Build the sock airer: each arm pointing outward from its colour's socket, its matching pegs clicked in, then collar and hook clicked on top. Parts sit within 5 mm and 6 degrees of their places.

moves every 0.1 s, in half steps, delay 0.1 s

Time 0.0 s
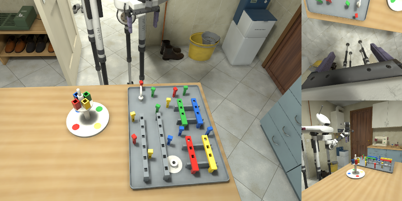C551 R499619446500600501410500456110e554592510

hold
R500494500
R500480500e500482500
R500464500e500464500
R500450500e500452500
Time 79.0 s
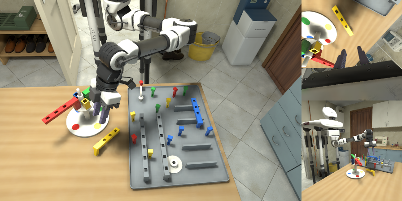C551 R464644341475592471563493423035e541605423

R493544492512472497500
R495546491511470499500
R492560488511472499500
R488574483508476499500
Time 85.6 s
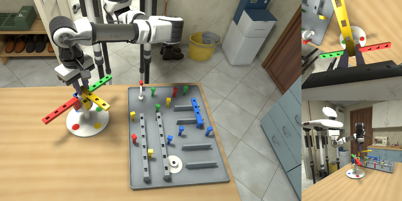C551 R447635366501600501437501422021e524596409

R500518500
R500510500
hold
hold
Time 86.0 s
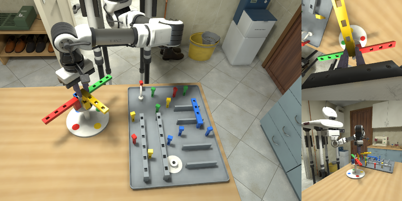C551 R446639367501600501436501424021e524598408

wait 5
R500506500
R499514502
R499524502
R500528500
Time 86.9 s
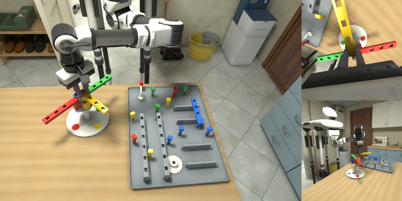C551 R446641367501600501436501423021e524598408

R500520500
hold
hold
hold
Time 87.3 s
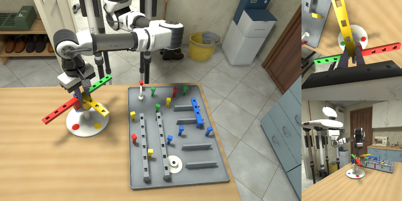C551 R446645367500600501436501423021e525600408

R500516500
R500532500
R500536500
R500528500
R500516500
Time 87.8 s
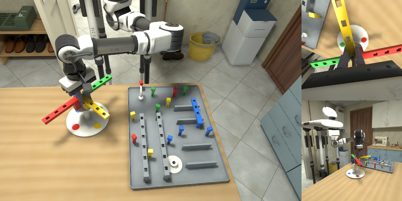C551 R446650367501600501436501424021e525602408

hold
hold
R500502500500500500512
hold
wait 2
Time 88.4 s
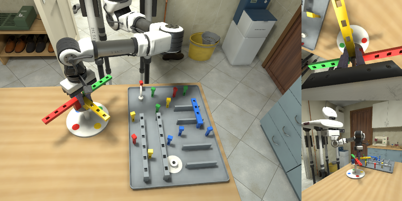C551 R446652367501600501436501423021e525603408

hold
hold
R502500501
hold
hold
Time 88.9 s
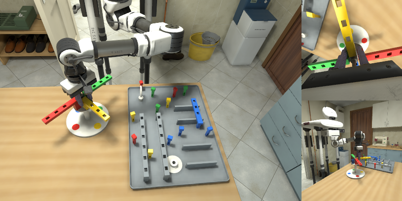C551 R446652367501600501436501423033e526603408

hold
R498488499
R501474498
R511452499500498500500
R528440500500492500500
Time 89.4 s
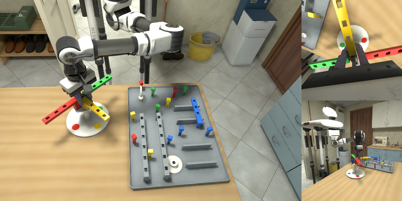C551 R446650367501600501436501424033e525602408

R556450501500482500500
R578470498500472500500
R584488498500464500500
R575500499500460500500
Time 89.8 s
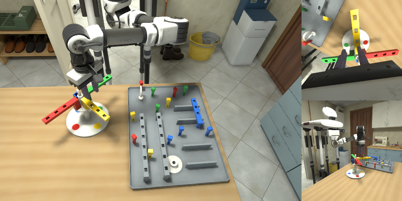C551 R456640367500600501445501416033e531598414

R568508501500460500500
R567510500500460500500
R567512497500460500500
R567512497500462500500
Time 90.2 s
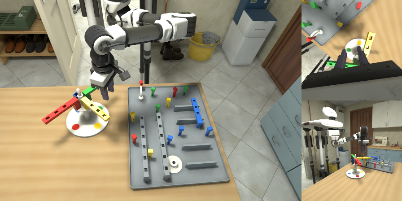C551 R471641367500600501471501404033e539598424

R565512498500462500500
R567510500500460500500
R567512500500460500500
R565512498500460500500
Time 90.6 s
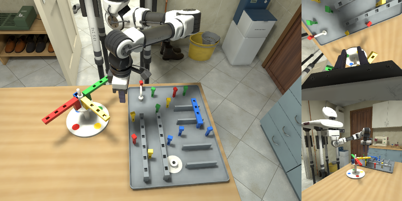C551 R485643366500600500499500400033e545599432

R565512498500460500500
R565512498500460500500
R567512500500462500500
R567512500501462498500
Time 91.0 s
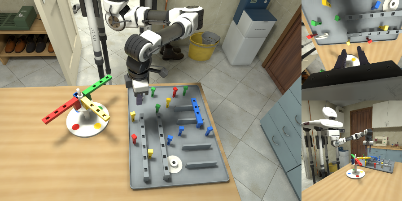C551 R498646366499600500527501404033e549600440

R565510498501460498500
R565510498500460500500
R565512498500460500500
R567512500500460500500
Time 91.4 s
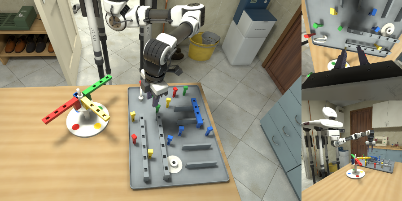C551 R512648366500600501553501415033e552600446

R565512498500462500500
R567510500498462499500
R565512498498460499500
R565512498500460500500
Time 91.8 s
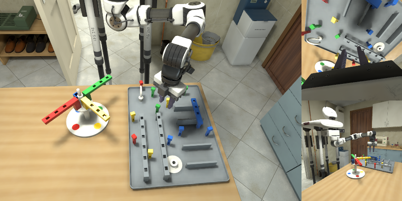C551 R526650366499600500575501433033e554601451

R565512498500460500500
R565512498500462500500
R567512500500462500500
R567514500500460500500e505512509
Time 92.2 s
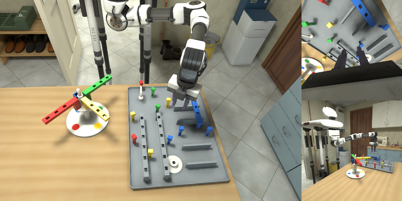C551 R539653365499600500590501457033e555602454

R564518500500460500500e505514507
R562522499500460500500
R568532498500460497500
R570542499500462497500
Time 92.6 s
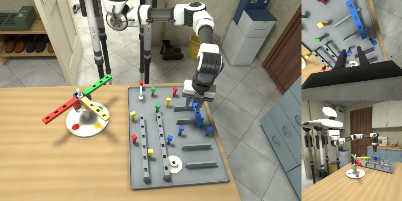C551 R553656365499600500599501485033e556604455

R560558499500470500500
R547566499500480500500
R527558498
R508540499
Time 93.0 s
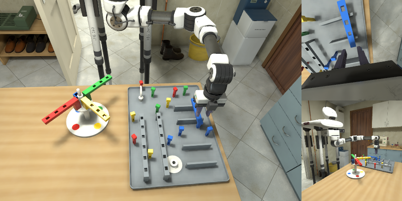C551 R565668365499600500600500507033e556609455

R500520500498500499500
R500510500
R500504500
hold
